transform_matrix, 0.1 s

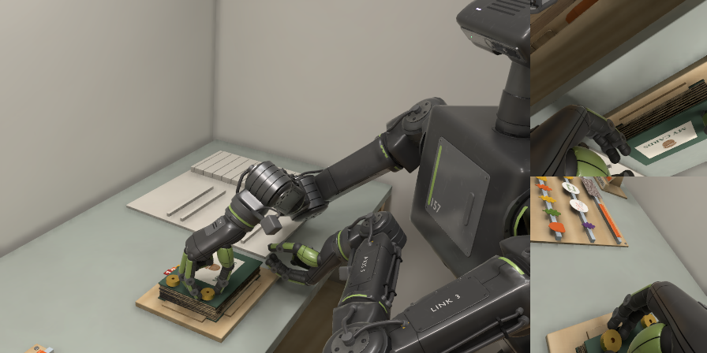R 493 -75 915, 1 5 -100, 100 7 1, 19, tips 14 28 124, 24 64 125, 6 61 124, -10 41 57, -22 41 52. L 358 -142 939, 82 -57 0, 6 10 99, 14, tips 15 -32 124, 24 -61 125, 6 -61 125, -10 -40 66, -22 -40 59. Base. Camera 567 738 1528, -18 -89 -42, -98 17 7
right matrix: -0.069 0.998 0.007 0.493 0.996 0.068 0.053 -0.075 0.052 0.010 -0.999 0.915; gripper: 0.019; thumb: 0.014 0.028 0.124; index: 0.024 0.064 0.125; middle: 0.006 0.061 0.124; ring: -0.010 0.041 0.057; little: -0.022 0.041 0.052
left matrix: 0.562 0.062 0.825 0.358 0.819 0.096 -0.565 -0.142 -0.114 0.993 0.003 0.939; gripper: 0.014; thumb: 0.015 -0.032 0.124; index: 0.024 -0.061 0.125; middle: 0.006 -0.061 0.125; ring: -0.010 -0.040 0.066; little: -0.022 -0.040 0.059
base: 0.000 0.000 0.000

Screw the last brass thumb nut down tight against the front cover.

right matrix: -0.146 0.989 0.002 0.494 0.988 0.145 0.043 -0.074 0.042 0.008 -0.999 0.915; gripper: 0.021; thumb: 0.015 0.029 0.124; index: 0.024 0.066 0.125; middle: 0.006 0.064 0.124; little: -0.022 0.041 0.053
left matrix: 0.562 0.062 0.825 0.359 0.819 0.096 -0.565 -0.142 -0.114 0.993 0.003 0.938; middle: 0.006 -0.061 0.124
